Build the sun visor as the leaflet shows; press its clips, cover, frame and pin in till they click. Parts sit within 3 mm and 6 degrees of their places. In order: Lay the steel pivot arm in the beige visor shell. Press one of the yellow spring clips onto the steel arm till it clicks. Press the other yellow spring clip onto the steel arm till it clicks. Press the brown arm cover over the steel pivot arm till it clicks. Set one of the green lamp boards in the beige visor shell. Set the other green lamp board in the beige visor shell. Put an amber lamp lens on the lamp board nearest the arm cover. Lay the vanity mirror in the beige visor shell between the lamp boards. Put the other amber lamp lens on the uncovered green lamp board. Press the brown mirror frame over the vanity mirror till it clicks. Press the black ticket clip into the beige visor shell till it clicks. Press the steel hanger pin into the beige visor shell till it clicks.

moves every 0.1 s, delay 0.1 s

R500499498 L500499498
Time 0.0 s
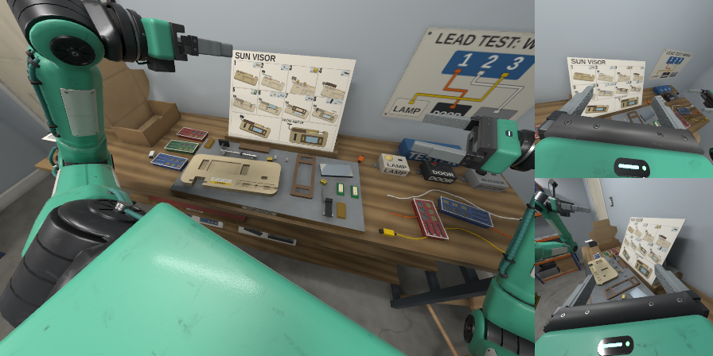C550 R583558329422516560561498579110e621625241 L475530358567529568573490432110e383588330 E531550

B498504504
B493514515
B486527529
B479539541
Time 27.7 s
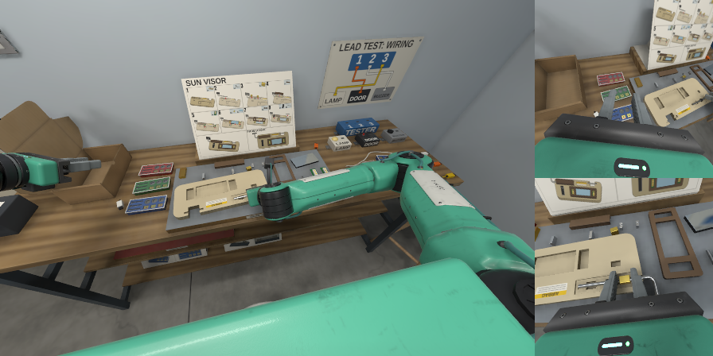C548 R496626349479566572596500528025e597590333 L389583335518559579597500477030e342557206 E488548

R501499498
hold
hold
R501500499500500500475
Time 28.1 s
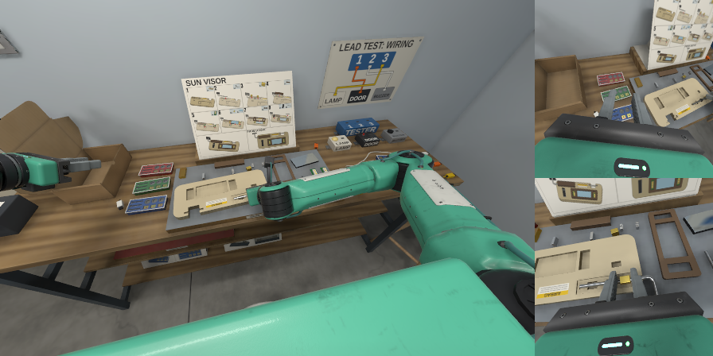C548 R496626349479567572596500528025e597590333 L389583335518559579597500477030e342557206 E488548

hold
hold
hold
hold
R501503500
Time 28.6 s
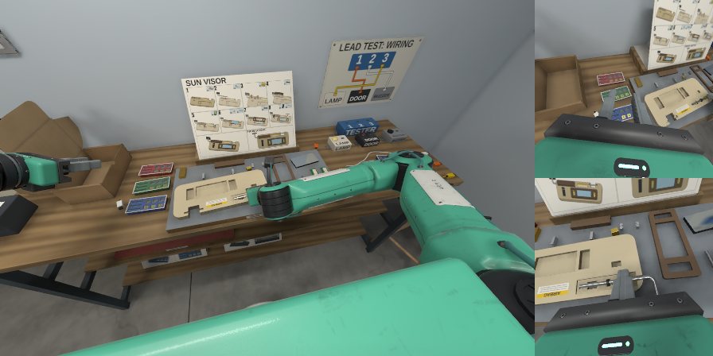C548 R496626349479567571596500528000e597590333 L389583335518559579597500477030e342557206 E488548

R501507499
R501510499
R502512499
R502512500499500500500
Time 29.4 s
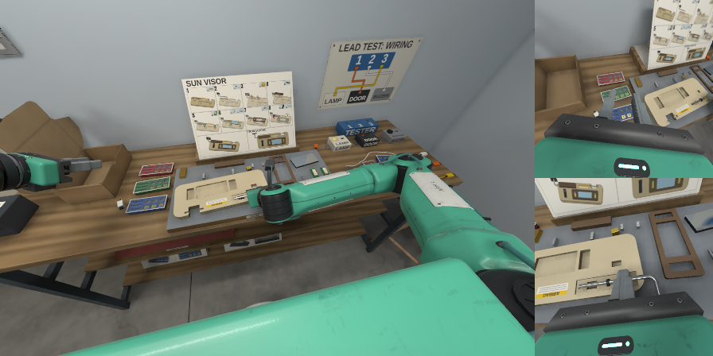C548 R495627350477564573596501529000e598592333 L389583335518559579597500477030e342557207 E488548

R503500499
R502495500e497493503
R500492501499499499500
R499491502498495499500
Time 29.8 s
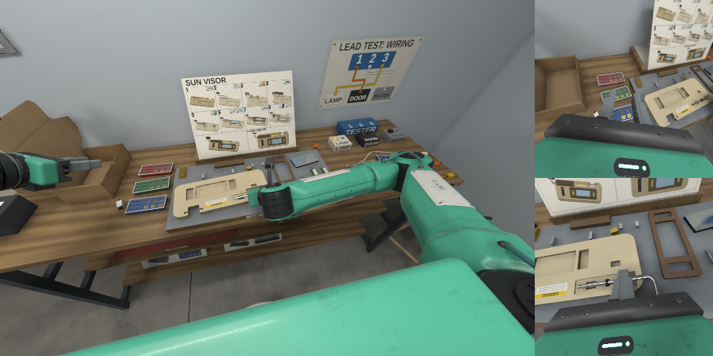C548 R496625349478566572596500529000e597590333 L389583335518559579597500477030e342557206 E488548

R498493505497491498500
R498496510497487497500
R497499512496484496500
R496500511495482496500
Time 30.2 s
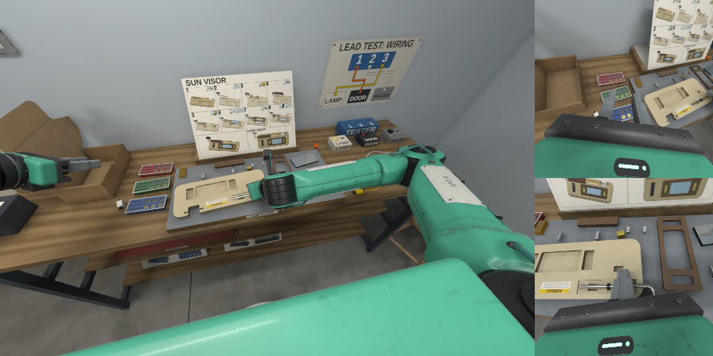C548 R494624353469571564589498545000e603584333 L389583335518559579597500477030e342557206 E488548

R496500511495482497523
R496500511495483497500e512482499
R497500511496482497500e509483499
R497500511496482497500e508483500
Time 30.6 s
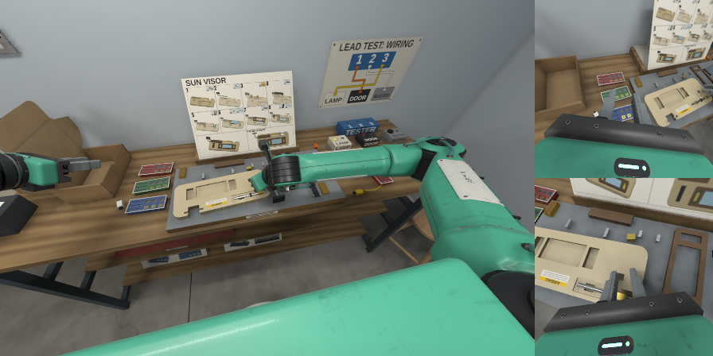C548 R492624358458577549574497568023e608577333 L389583335518559579597500477030e342557206 E488548

R497500511496482498500
R497498512497482499500
R498499511497482499500
R498499511497482500500
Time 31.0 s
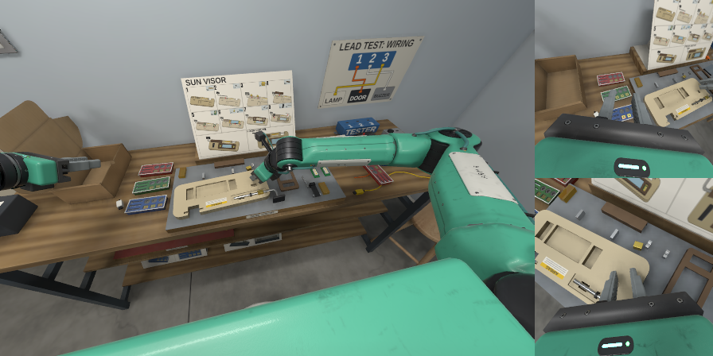C548 R490624363450580532553499585023e610571332 L389583334518559579597500477030e342557206 E488548

R498499511498482501500
R498499511498482502500
R498499511499481502500
R498498511499482503500
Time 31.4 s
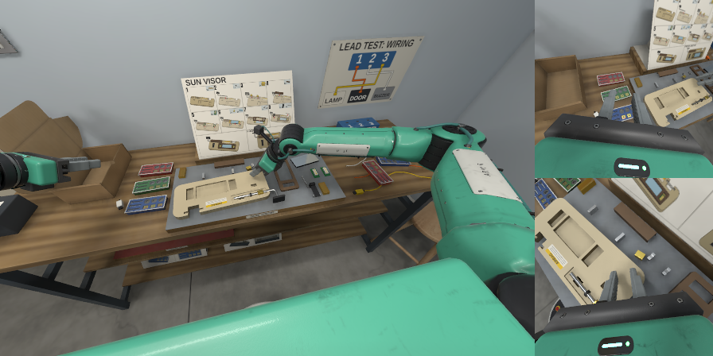C548 R489624369442580515529502596023e609570333 L389583334518559579597500477030e342557206 E488548

R498498510499482504500e495504502
R499498510500482505500
R499498510500482506500
R499498509500482507500
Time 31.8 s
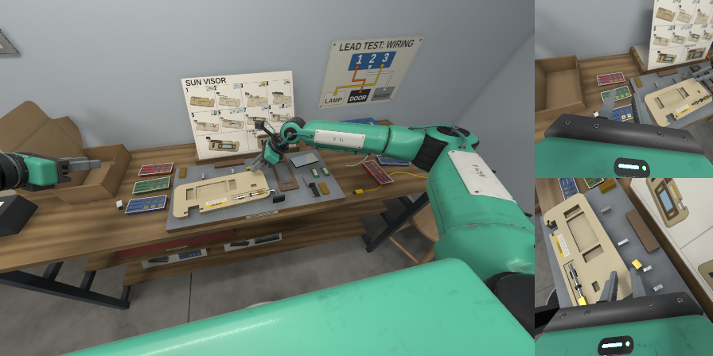C548 R488623374435576498502504600023e607574333 L389583334518559579597500477030e342557206 E488548

R499498509500483508500
R500498510500483508500
R500498510500483507500
R500497509500483507500
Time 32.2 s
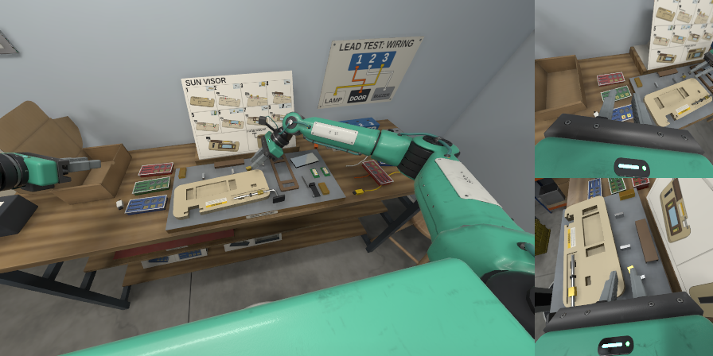C548 R488623378430568481477504597023e602581334 L389583334518559579597500477030e342557206 E488548

R500497508500484507500
R500498507500487506500
R500499505500490504500
R501501502
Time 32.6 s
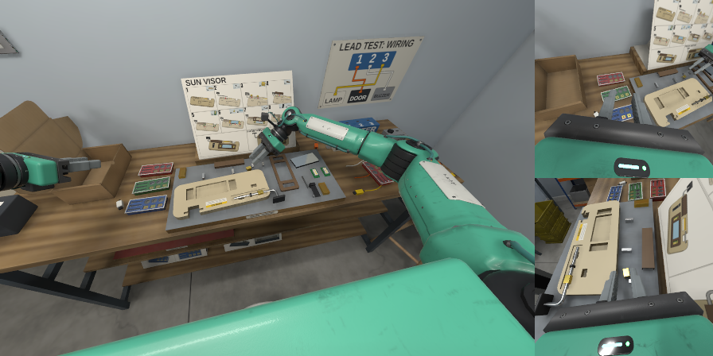C548 R487622381429562466458501591023e594585336 L389583334518559579597500477030e342557206 E488548

R501503500
R501503499
R501503499
hold
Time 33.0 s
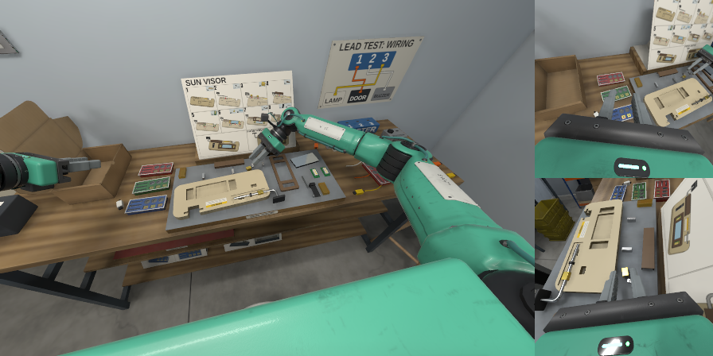C548 R487624382430562465457501590023e594585336 L389583334518559579597500477030e342557206 E488548

R501500499500500501500
hold
hold
hold
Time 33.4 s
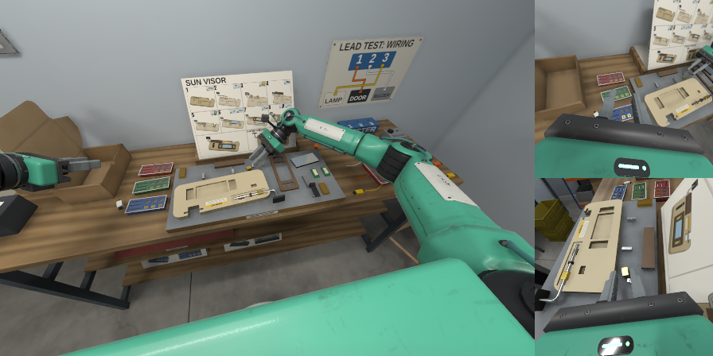C548 R487624382429561465456501590023e594586336 L389583334518559579597500477030e342557206 E488548

R493502496501500500500
R485506494501501501500
R486510494501501501500
R492512496
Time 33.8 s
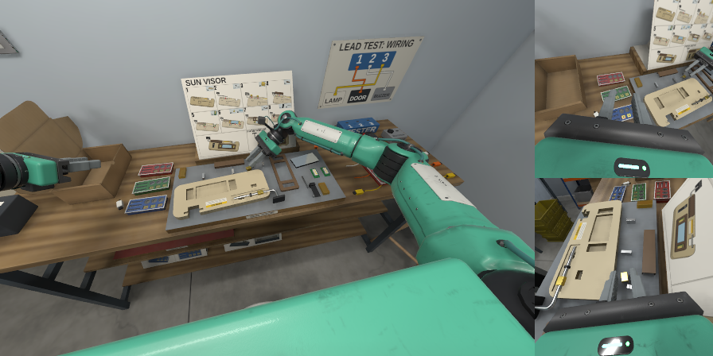C548 R483627380428561467457499590023e592588336 L389583334518559579597500477030e342557206 E488548

R497510497
R500505498
R502501499
hold
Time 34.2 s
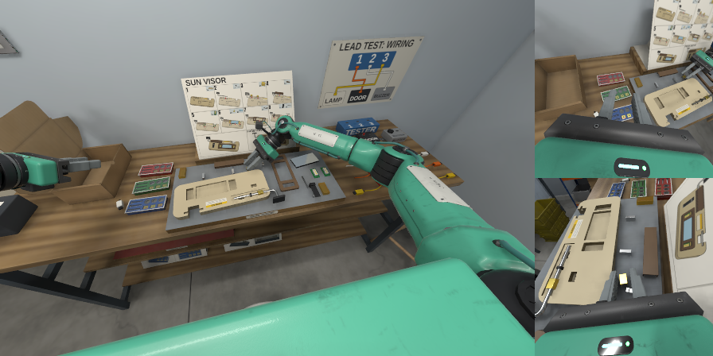C548 R481630380428561467457499590023e591589336 L389583334518559579597500477030e342557206 E488548

R501499500500500500477
hold
R501499499
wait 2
R501494499
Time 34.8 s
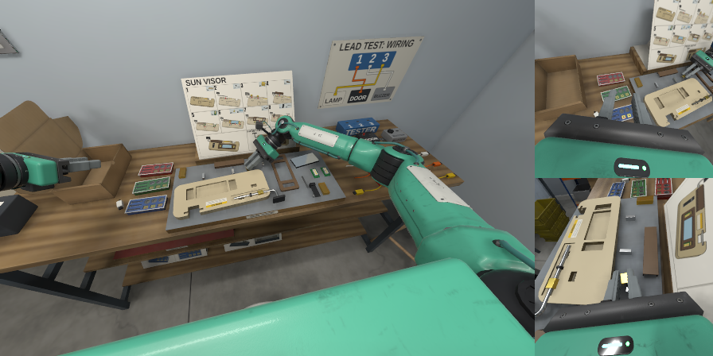C548 R482630380428561467457499590013e591589336 L389583334518559579597500477030e342557206 E488548

R501489499
R501486499
R501485496
R499485484500502500500
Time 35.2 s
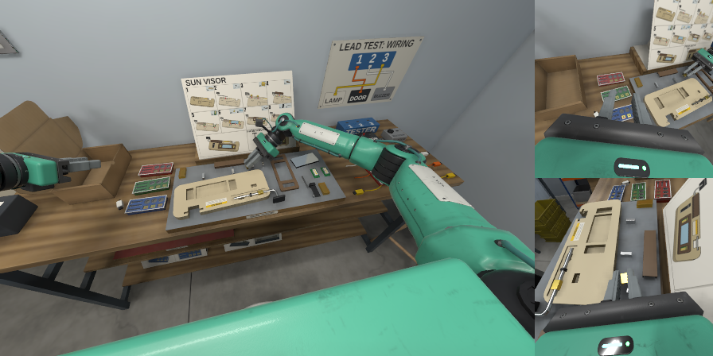C548 R482626379428561467457499590013e592587336 L389583334518559579597500477030e342557206 E488548

R498486471500504500500e519492496
R497490457500505500500
R496495448500506500500
R496499444499506500500
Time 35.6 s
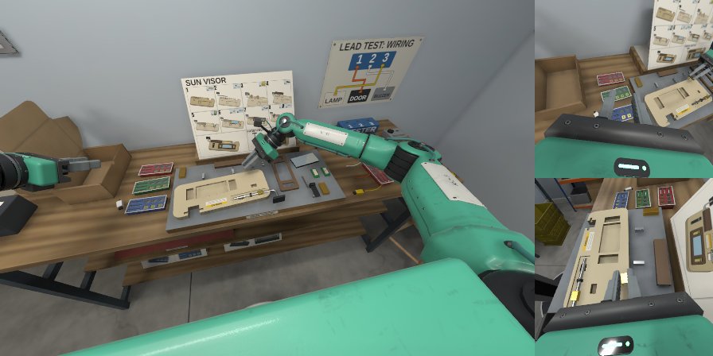C548 R480621366427562472463499593013e602584333 L389583334519559579597500477030e342557206 E488548

R496499445499506500500
R496498455500505500500
R497498468500504500500
R499501482
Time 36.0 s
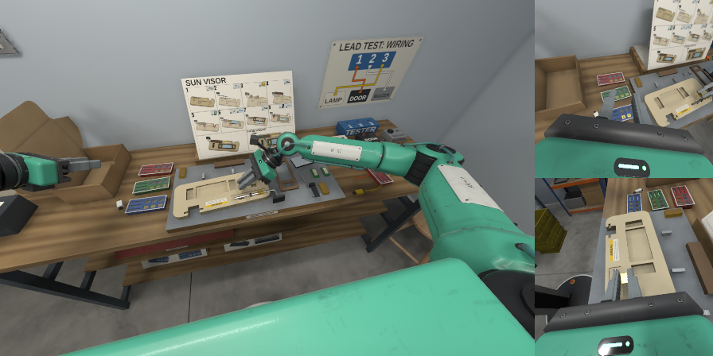C548 R478621345425562478471499596013e609582331 L389583334518559579597500477030e342557206 E488548

R501504493
R501504499
R501503500
R501501499
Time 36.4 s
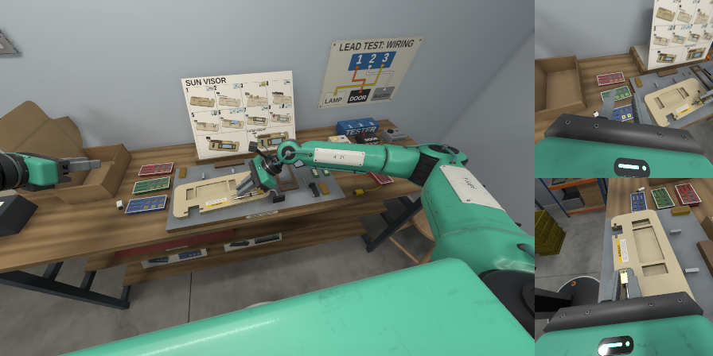C548 R478622342425562478472500596013e609583330 L389583334518559579597500477030e342557206 E488548

hold
R501500499
hold
hold
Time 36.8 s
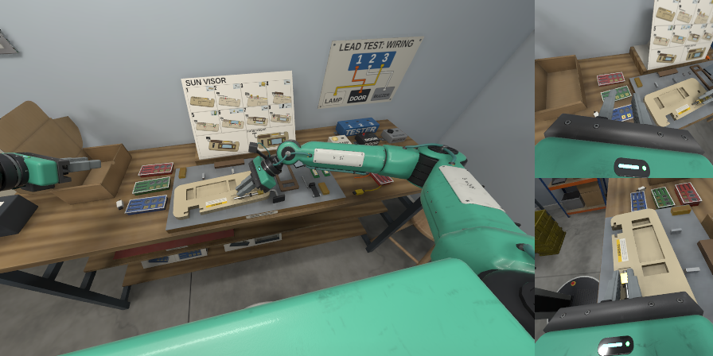C548 R478623342425562478472500596013e609583330 L389583334518559579597500477030e342557206 E488548

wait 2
R501502499
R501505499
R501506499e500501500
R501506499e500501500
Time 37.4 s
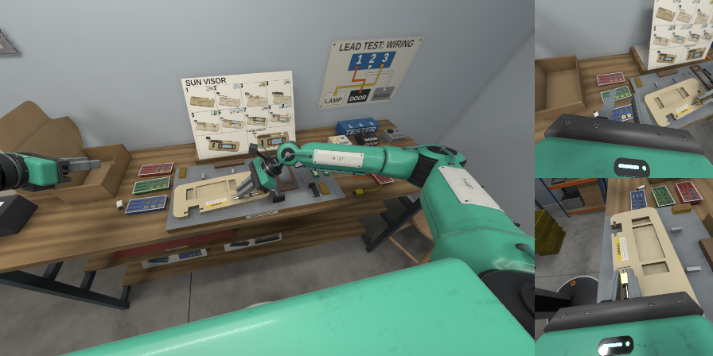C548 R478625342425562478472500596013e609584330 L389583334518559579597500477030e342557206 E488548

R501506499e499503500
R501507499500500500510e500504499
R501504499500501500506
R501501499
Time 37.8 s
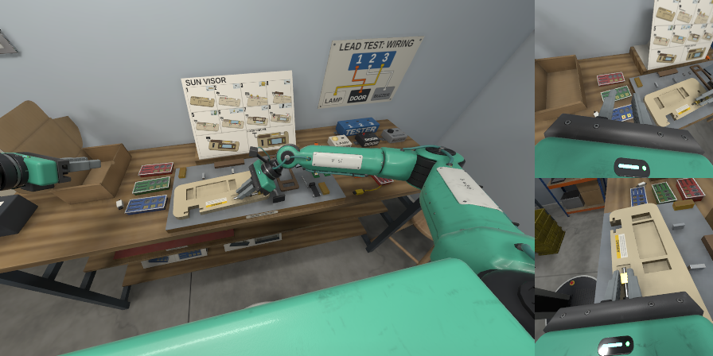C548 R478628342424562478472500596022e609585330 L389583334518559579597500477030e342557206 E488548

hold
hold
R501495500
R501491500
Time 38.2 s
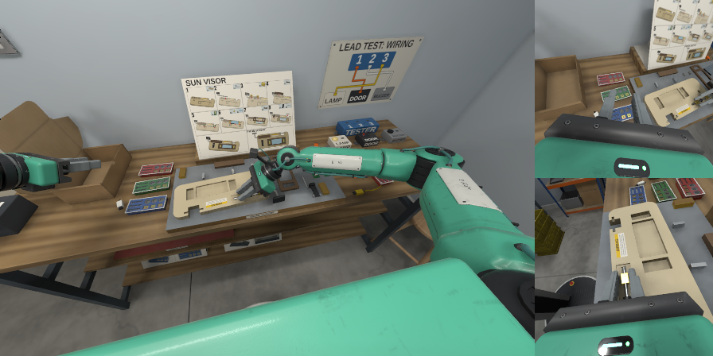C548 R478627342424562479473500596019e609585330 L389583334518559579597500477030e342557206 E488548

R501493499
R502497499
hold
hold
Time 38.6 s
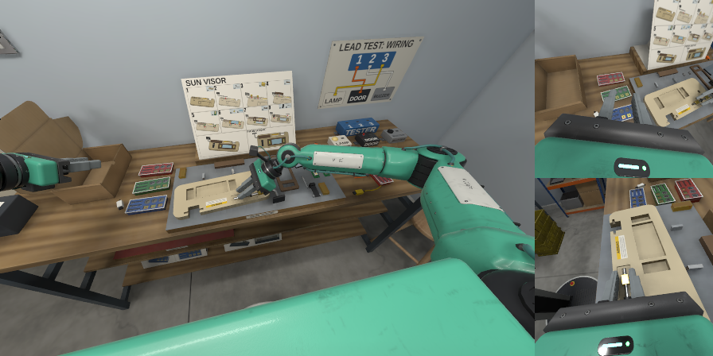C548 R478626342424562479473500596019e609584330 L389583334518559579597500477030e342557206 E488548

R501499499500499500481
hold
hold
hold
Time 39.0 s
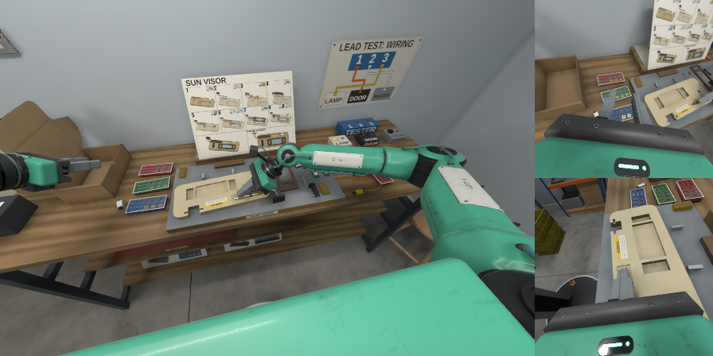C548 R478626342425562478472500596000e609584330 L389583334518559579597500477030e342557206 E488548

R501500499
R501504499
R501508499
R501509499
R502513499
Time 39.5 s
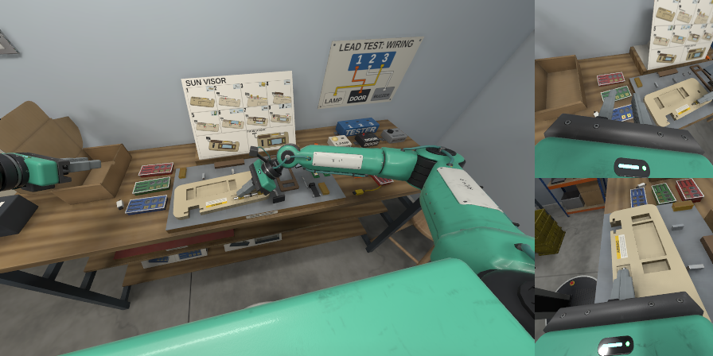C548 R478627342424561478472500596000e609585330 L389583335518559579597500477030e342557207 E488548

hold
hold
hold
R501512499500500498500
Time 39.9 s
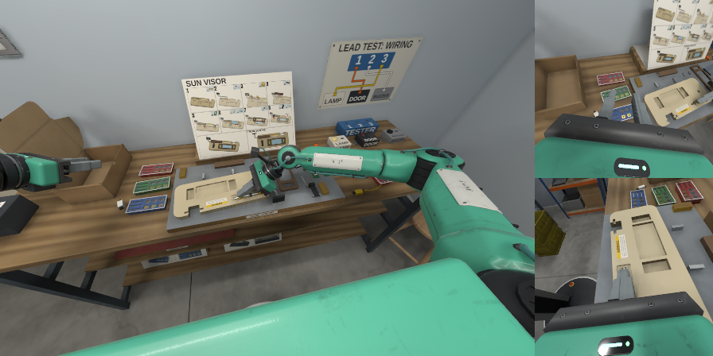C548 R478627343423560478472499596000e609586330 L389583335518559579597500477030e341558207 E488548

hold
R502511499
R502507499
R502501499
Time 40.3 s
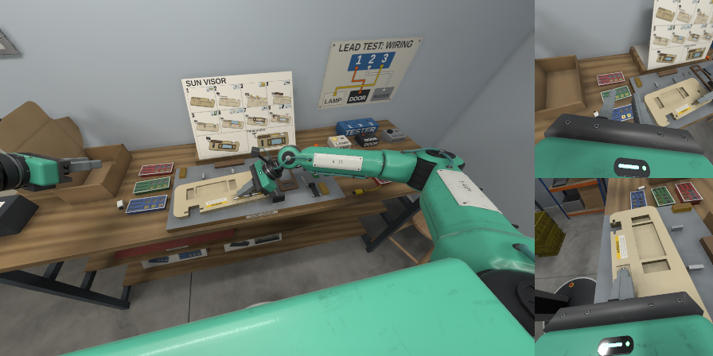C548 R478627343423560478472499596000e609586330 L389583335518559579597500477030e341557207 E488548

R501497499
R500493501501500498500
R498490509502501495500
R496492519502501491500
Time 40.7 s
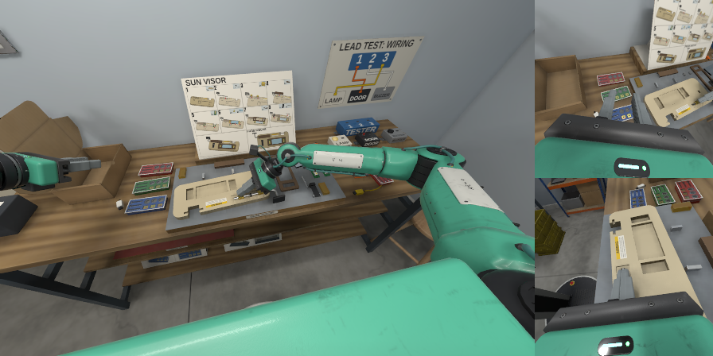C548 R477625344426564479473500596000e608583331 L389583334518559579597500477030e342557206 E488548

R494496531503501487500
R492500539504502483500
R492500542504502482500e461471520
R492500542505502482534e457474518
